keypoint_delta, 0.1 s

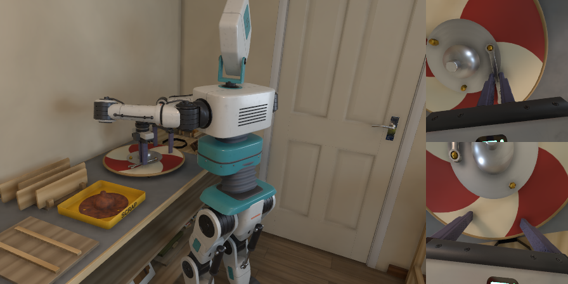R -253 646 1618, 0 100 0, -73 0 69, 128. L -317 641 1399, 0 100 -1, 69 -1 -72, 13. Base. Camera 684, 2 35 94, 100 -5 0

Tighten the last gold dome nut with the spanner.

R501525499509500503493500499 L499502508489500510511500493 B500500500
